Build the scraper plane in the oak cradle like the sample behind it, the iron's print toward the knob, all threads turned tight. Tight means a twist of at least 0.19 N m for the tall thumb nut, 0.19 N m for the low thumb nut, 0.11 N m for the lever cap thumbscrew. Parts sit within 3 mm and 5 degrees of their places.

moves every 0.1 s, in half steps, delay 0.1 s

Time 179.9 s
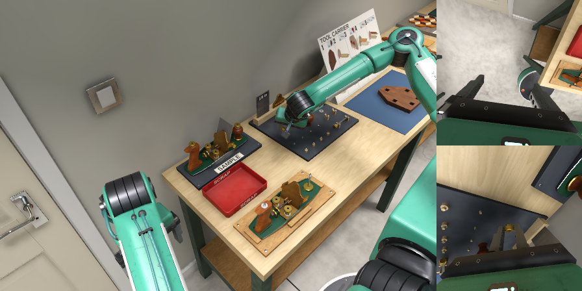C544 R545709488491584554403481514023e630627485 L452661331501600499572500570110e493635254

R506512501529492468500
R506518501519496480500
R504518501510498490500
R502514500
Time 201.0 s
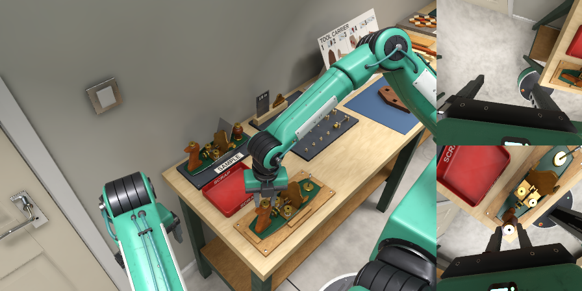C544 R516690385500600500599500515033e592599428 L452661331501600499572500570110e493635254

R504500501500388500500e485540539
R502498500500390500500
R502498500500390502500
R502500500500390502500
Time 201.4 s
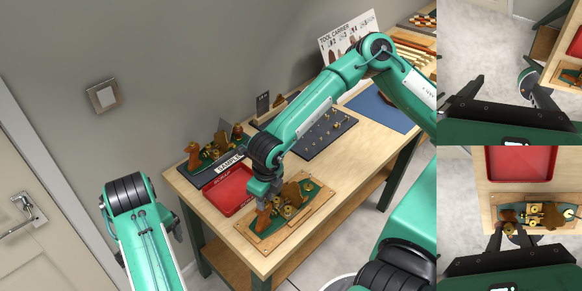C544 R516690385500600500555500584033e589607438 L452661331501600499572500570110e493635254

R504500501500390500500
R504500499500388500500e485538521
R502498500500388500500
R504498499500390500500
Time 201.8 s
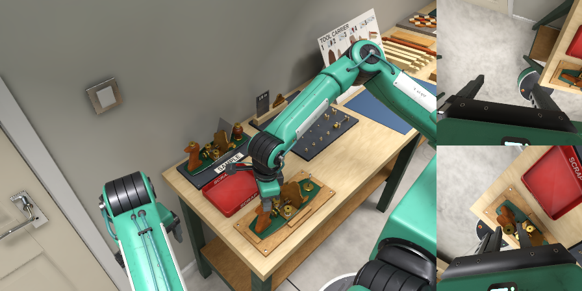C544 R516690385499600500474499597033e587615445 L452661332501600499572500570110e493635254

R504500501502390500500
R502500502502390500500
R502498500500390500500e490534510
R504498499500388500500
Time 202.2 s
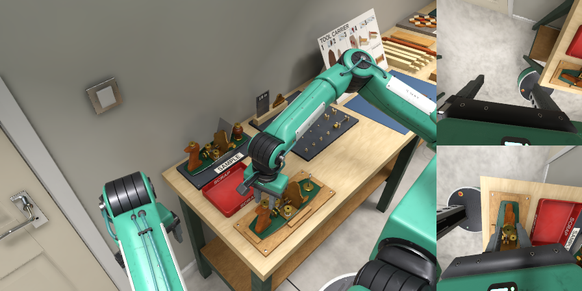C544 R516690385499600501411499546033e585624449 L452661332501600499572500570110e493635254

R504498499500388500500
R502500500500390498500
R502500500500390498500e489530504
R504498499500388500500
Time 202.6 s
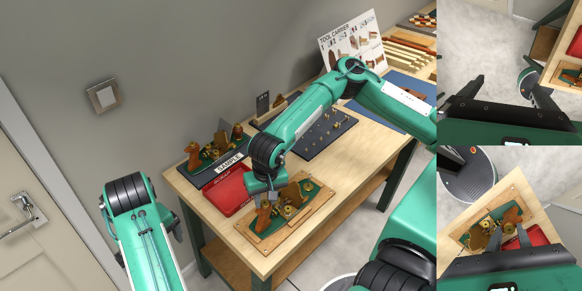C544 R516691386500600500406500465033e583631451 L452661332501600499572500570110e493635254

R504498499500388500500
R504500499502390500500
R502498500500390500500e492522499
R502498500500388500500
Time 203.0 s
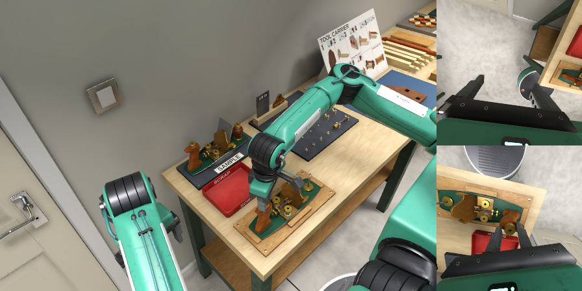C544 R516691385500600501464500407033e582637453 L452661332501600499572500570110e493635254

R502498500500388500500
R504500499500396500500
R504500499500436500500
R504498501502478500500
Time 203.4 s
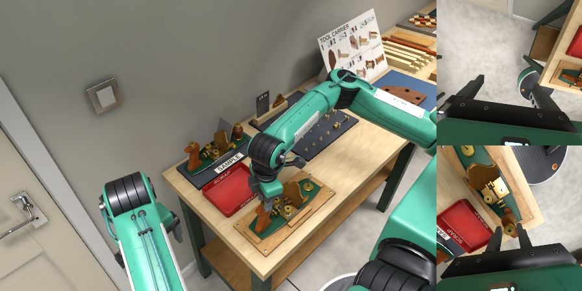C544 R516691385499600500542500409033e581642454 L452661332501600499572500570110e493635254

hold
R502498500
R502498500500500500467
hold
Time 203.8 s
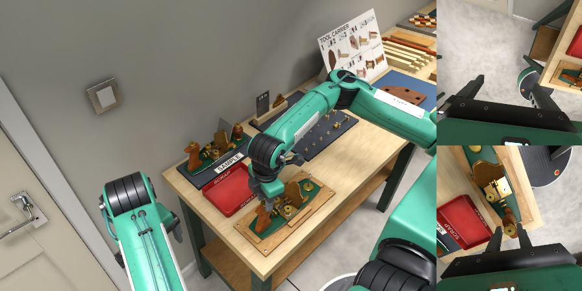C544 R516691385500600501543501410032e581642453 L452661331501600499572500570110e493635254

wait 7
R504498501
hold
hold
R504498501500548502500
R504498501500594502500e504482497
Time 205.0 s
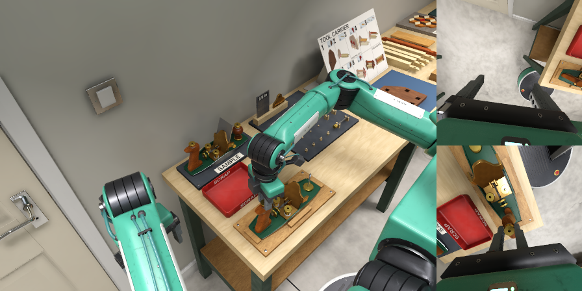C544 R516691385500600501539501408023e580642453 L452661331501600499572500570110e493635254

R504498501500610502500
R504498501500612502500
R503498504500612502500
R503498504500612502500e505474493
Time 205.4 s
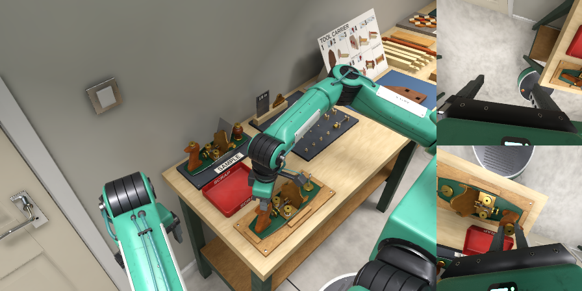C544 R516691385500600501460500408023e581638453 L452661331501600499572500570110e493635254

R505498503500614502500
R505498503500612502500
R505498503500612502500
R505498503500612502500e506468489
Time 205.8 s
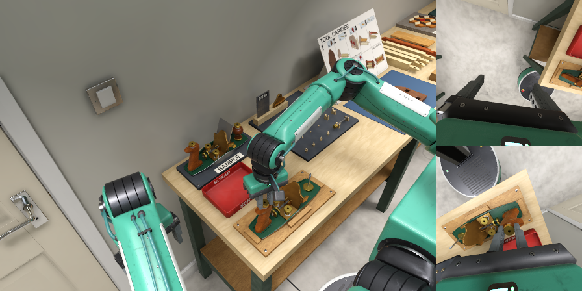C544 R516691385500600500402500478023e583631451 L452661331501600499572500570110e493635254

R505498503500614502500
R505498503500614500500
R505498503500612500500
R507498503500612500500
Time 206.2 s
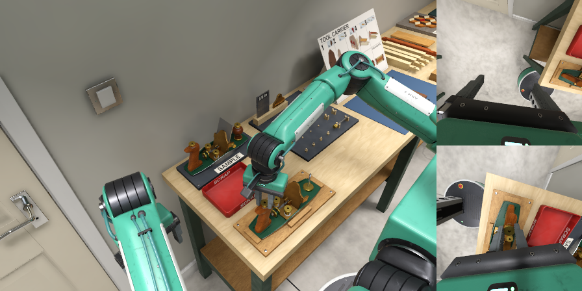C544 R516691385499600500413499550023e584626450 L452661331501600499572500570110e493635254

R507496503500612500500e509462480
R507496503502612500500
R507496503502612500500
R507496503500612500500
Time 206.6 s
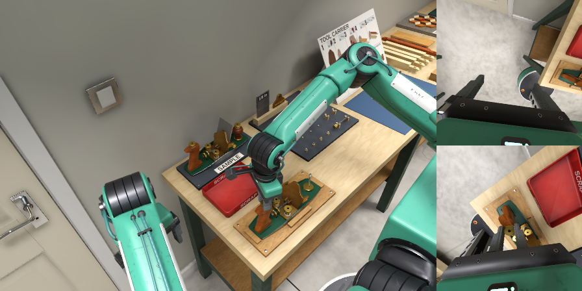C544 R516691385499600500479500598023e586618446 L452661331501600499572500570110e493635254

R507496503500614500500
R506496501500614500500e508458464
R506496501500612500500
R506496501500612500500
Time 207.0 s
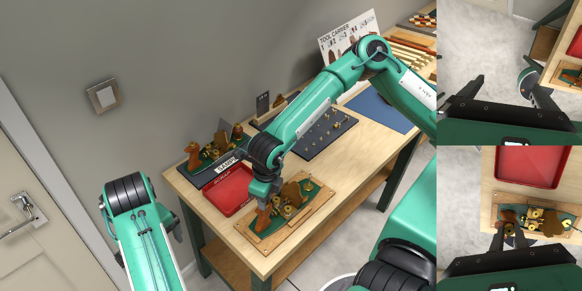C544 R516691385499600500559500581023e589610440 L452661332501600499572500570110e493635254

R506496501500612500500
R506496499500612500500
R506494499500612500500
R504494499500606500500
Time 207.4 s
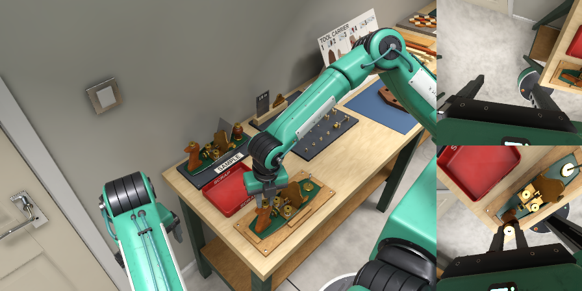C544 R516691386499600500599501511023e591601432 L452661332501600499572500570110e493635254

R504494499500566500500
R504494499500524500510
hold
hold
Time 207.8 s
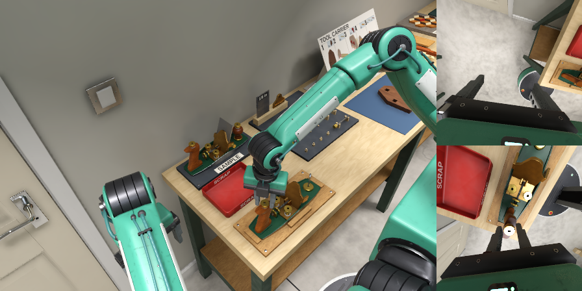C544 R516691386499600501596501471033e593597426 L452661332501600499572500570110e493635254

hold
R502500500500492500500
R502500500500452500500
R504498501500412500500
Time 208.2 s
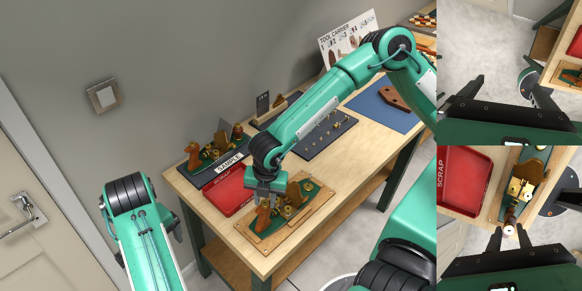C544 R516691385499600501597501478033e593597426 L452661331501600499572500570110e493635254

R504498501500394500500e487536541
R502500502500390500500
R502498500500388500500
R502498500500388500500
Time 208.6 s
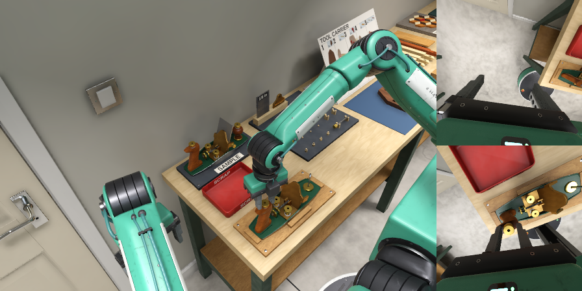C544 R516691385500600500578500563033e590606437 L452661331501600499572500570110e493635254

R504500501502390500500
R504500501500390502500e488538526
R504498499500388500500
R504498499500388500500
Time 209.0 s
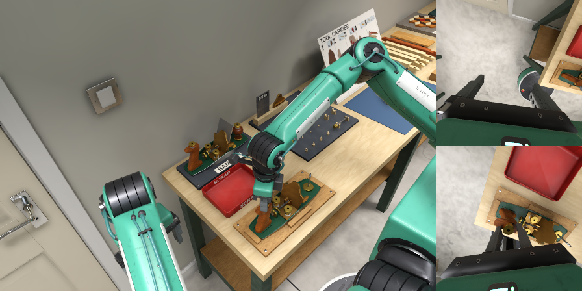C544 R516691386499600500516500599033e588612442 L452661331501600499572500570110e493635254

R502500500500390500500
R502500502500390500500
R502498500500390500500e488534514
R504498499500390500500
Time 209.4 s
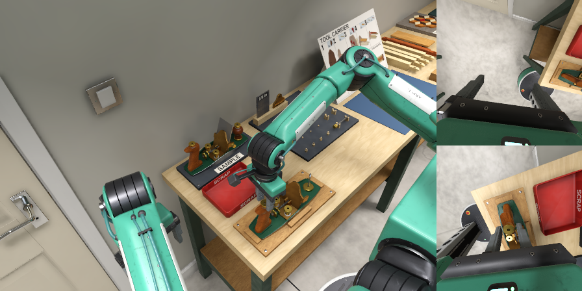C544 R516691386499600500437499578033e586621448 L452661332501600499572500570110e493635254

R504498499500388500500
R502500500500388500500
R502500500500390500500e491530506
R504498499500390500500
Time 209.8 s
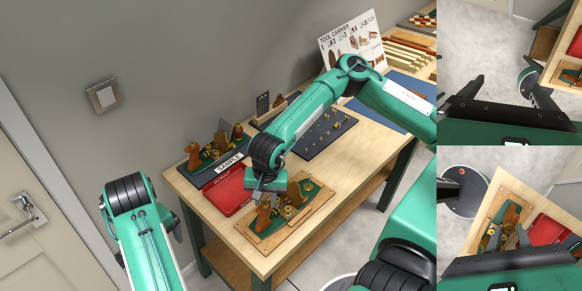C544 R516691386499600500400499505033e584629451 L452661332501600499572500570110e493635254

R504496499500390500500
R504498501502388500500
R502500502502388500500
R502500500500390500500e492522501
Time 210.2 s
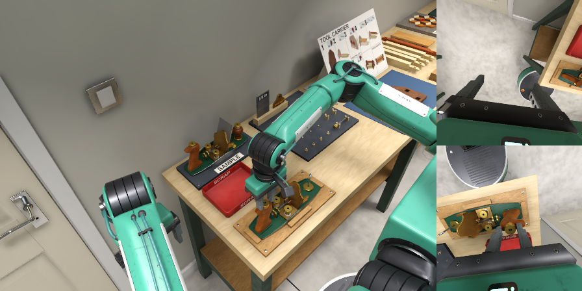C544 R516691386499600501437500422033e582636453 L452661332501600499572500570110e493635254

R502498500500390500500
R504498499500388500500
R504498499500388498500
R504498499502398498500
